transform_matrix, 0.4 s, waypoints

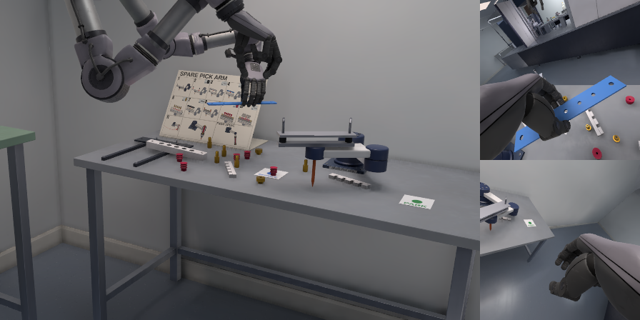R 480 -321 408, 1 0 -100, 100 -1 1, 32, tips 15 23 124, 23 71 125, 5 71 125, -11 40 66, -27 37 59. L 501 296 229, -14 -5 -99, -17 99 -3, 30, tips 15 -25 124, 23 -70 125, 5 -70 125, -13 -70 122, -32 -66 110. Base. Camera 371 -1558 564, 6 96 -28, 100 -6 3
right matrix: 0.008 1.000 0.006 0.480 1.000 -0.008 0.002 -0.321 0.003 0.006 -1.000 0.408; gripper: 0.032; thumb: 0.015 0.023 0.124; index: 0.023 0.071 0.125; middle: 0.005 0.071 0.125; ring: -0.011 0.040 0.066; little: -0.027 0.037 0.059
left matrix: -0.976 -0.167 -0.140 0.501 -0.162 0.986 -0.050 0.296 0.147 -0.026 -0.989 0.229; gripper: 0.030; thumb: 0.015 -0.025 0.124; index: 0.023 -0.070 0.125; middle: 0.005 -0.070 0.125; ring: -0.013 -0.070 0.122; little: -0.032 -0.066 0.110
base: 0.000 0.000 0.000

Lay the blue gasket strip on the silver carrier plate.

right matrix: 0.007 1.000 0.005 0.480 1.000 -0.007 0.004 -0.320 0.004 0.005 -1.000 0.408; index: 0.023 0.070 0.125; ring: -0.012 0.040 0.065; little: -0.027 0.038 0.059
left matrix: -0.949 -0.290 -0.123 0.582 -0.283 0.957 -0.069 0.273 0.137 -0.031 -0.990 0.262; gripper: 0.016; thumb: 0.018 -0.056 0.113; index: 0.021 -0.052 0.120; middle: 0.005 -0.062 0.123; ring: -0.013 -0.064 0.120; little: -0.033 -0.066 0.110
base: 0.001 -0.001 -0.001
